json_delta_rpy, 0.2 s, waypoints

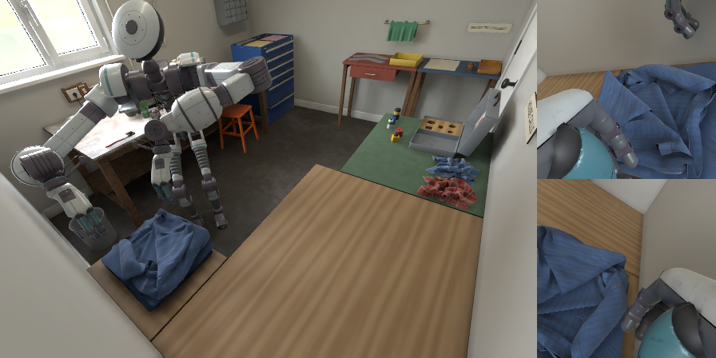R 821 -237 171, 0 0 -100, 88 48 0, 59, tips 21 18 153, 30 98 154, 6 98 154. L 711 -3 144, -2 0 -100, -100 6 2, 12, tips 21 -42 152, 31 -74 155, 5 -74 155. Base. Camera 1538 239 797, -76 15 -63, 26 96 -8

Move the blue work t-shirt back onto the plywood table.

{"right": {"position": {"x": 0.2, "y": 0.2, "z": 0.3}, "thumb": {"thumb_x": 0.1, "thumb_y": -0.3, "thumb_z": 0.0}, "index": {"index_x": 0.0, "index_y": 0.2, "index_z": 0.0}, "middle": {"middle_x": 0.0, "middle_y": 0.1, "middle_z": 0.0}}, "left": {"position": {"x": -0.8, "y": -5.2, "z": -4.8}, "rotation": {"roll": -0.5, "pitch": -0.1, "yaw": -9.5}, "grip": 0.13, "thumb": {"thumb_x": 0.6, "thumb_y": 2.4, "thumb_z": 0.7}, "index": {"index_x": 0.1, "index_y": -1.2, "index_z": 0.0}, "middle": {"middle_x": 0.5, "middle_y": -2.7, "middle_z": 0.0}}, "base": {"forward": 0.1, "left": 0.0, "turn_left": 0.0}}
